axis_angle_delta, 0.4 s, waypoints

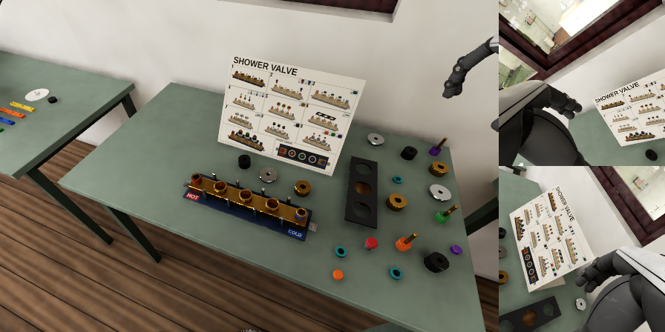R 399 -354 410, 0 0 -100, 98 19 0, 69, tips 15 4 124, 24 86 126, 6 90 125. L 515 -22 584, 0 1 -100, -100 0 0, 96, tips 15 12 123, 21 -106 124, 4 -106 125. Base. Head -3 50. Camera 115 -4 621, 64 -3 -77, -4 -100 0

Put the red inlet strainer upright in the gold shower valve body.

right position: -1.9 0.9 -10.0; rotation: 0.02 0.00 1.00 11.3; gripper: 4.1; thumb: 0.0 1.6 0.0; index: 0.0 -1.2 0.0; middle: 0.0 -1.3 0.0
left position: 0.1 0.0 0.0; rotation: -0.97 -0.19 -0.15 0.3
head: -0.5 0.0
